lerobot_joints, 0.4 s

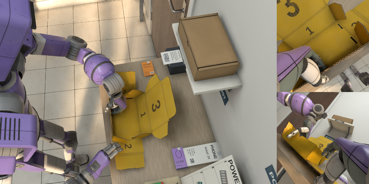R joints -19 48 -17 115 18 19 9, 324 -160 47, 61 43 -67, 54 39 74, 66, tips 15 6 125, 21 87 125, 4 87 125, -13 88 121. L joints 54 24 -60 104 48 -103 60, 339 37 44, -62 3 -78, -78 4 62, 15, tips 15 -31 125, 21 -61 125, 4 -62 124, -12 -59 122. Torso joints 511. Base. Camera 392 -522 1214, 7 47 -88, 98 -18 -2
{"right_j1.pos": -18.9, "right_j2.pos": 47.8, "right_j3.pos": -16.6, "right_j4.pos": 114.7, "right_j5.pos": 18.5, "right_j6.pos": 18.9, "right_j7.pos": 9.0, "right_grip.pos": 69, "right_thumb_x.pos": 14.9, "right_thumb_y.pos": 6.5, "right_thumb_z.pos": 124.6, "right_index_x.pos": 21.2, "right_index_y.pos": 87.4, "right_index_z.pos": 125.5, "right_middle_x.pos": 4.0, "right_middle_y.pos": 87.3, "right_middle_z.pos": 125.0, "right_ring_x.pos": -12.9, "right_ring_y.pos": 88.0, "right_ring_z.pos": 121.4, "left_j1.pos": 54.0, "left_j2.pos": 23.7, "left_j3.pos": -60.1, "left_j4.pos": 104.2, "left_j5.pos": 48.0, "left_j6.pos": -103.3, "left_j7.pos": 60.5, "left_grip.pos": 16, "left_thumb_x.pos": 14.8, "left_thumb_y.pos": -31.0, "left_thumb_z.pos": 124.5, "left_index_x.pos": 20.6, "left_index_y.pos": -61.1, "left_index_z.pos": 124.7, "left_middle_x.pos": 4.2, "left_middle_y.pos": -61.7, "left_middle_z.pos": 124.5, "left_ring_x.pos": -12.5, "left_ring_y.pos": -59.3, "left_ring_z.pos": 121.9, "t1.pos": 510.9, "forward.pos": 0.0, "left.pos": 0.0, "turn_left.pos": 0.0}

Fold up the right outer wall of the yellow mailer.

{"right_j1.pos": -14.5, "right_j2.pos": 47.7, "right_j3.pos": -18.9, "right_j4.pos": 113.0, "right_j5.pos": 18.5, "right_j6.pos": 17.6, "right_j7.pos": 10.2, "right_grip.pos": 69, "right_thumb_x.pos": 15.0, "right_thumb_y.pos": 6.1, "right_thumb_z.pos": 124.6, "right_index_x.pos": 21.2, "right_index_y.pos": 87.6, "right_index_z.pos": 125.5, "right_middle_x.pos": 4.1, "right_middle_y.pos": 87.5, "right_middle_z.pos": 125.0, "right_ring_x.pos": -12.8, "right_ring_y.pos": 88.2, "right_ring_z.pos": 121.4, "left_j1.pos": 60.2, "left_j2.pos": 22.5, "left_j3.pos": -62.3, "left_j4.pos": 97.2, "left_j5.pos": 58.6, "left_j6.pos": -104.6, "left_j7.pos": 59.9, "left_grip.pos": 15, "left_thumb_x.pos": 14.4, "left_thumb_y.pos": -33.2, "left_thumb_z.pos": 123.9, "left_index_x.pos": 20.6, "left_index_y.pos": -60.5, "left_index_z.pos": 124.7, "left_middle_x.pos": 4.1, "left_middle_y.pos": -62.6, "left_middle_z.pos": 124.9, "left_ring_x.pos": -12.4, "left_ring_y.pos": -58.3, "left_ring_z.pos": 121.5, "t1.pos": 511.0, "forward.pos": 0.0, "left.pos": 0.0, "turn_left.pos": 0.0}
